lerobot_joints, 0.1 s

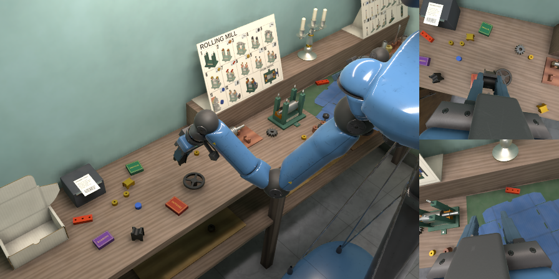R joints 30 3 130 20 -94 -21, 507 -370 176, 68 0 -73, 1 -100 0, 50. L joints 38 23 116 12 -112 -28, 508 495 207, 46 11 -88, 7 -99 -9, 27. Torso joints 696. Base. Camera -368 1095 1224, 57 -47 -67, -63 -78 1
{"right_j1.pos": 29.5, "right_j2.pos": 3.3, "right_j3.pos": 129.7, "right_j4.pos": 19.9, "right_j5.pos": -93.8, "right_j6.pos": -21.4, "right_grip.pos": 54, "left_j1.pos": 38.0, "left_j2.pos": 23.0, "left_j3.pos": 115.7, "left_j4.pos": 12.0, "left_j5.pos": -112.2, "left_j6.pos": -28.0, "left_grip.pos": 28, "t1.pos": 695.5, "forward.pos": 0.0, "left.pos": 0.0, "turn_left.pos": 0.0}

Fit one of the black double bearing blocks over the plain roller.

{"right_j1.pos": 29.6, "right_j2.pos": 3.3, "right_j3.pos": 129.7, "right_j4.pos": 20.0, "right_j5.pos": -93.8, "right_j6.pos": -21.4, "right_grip.pos": 54, "left_j1.pos": 32.3, "left_j2.pos": 19.5, "left_j3.pos": 125.4, "left_j4.pos": 10.1, "left_j5.pos": -110.6, "left_j6.pos": -24.0, "left_grip.pos": 0, "t1.pos": 695.6, "forward.pos": 0.0, "left.pos": -0.1, "turn_left.pos": 0.0}
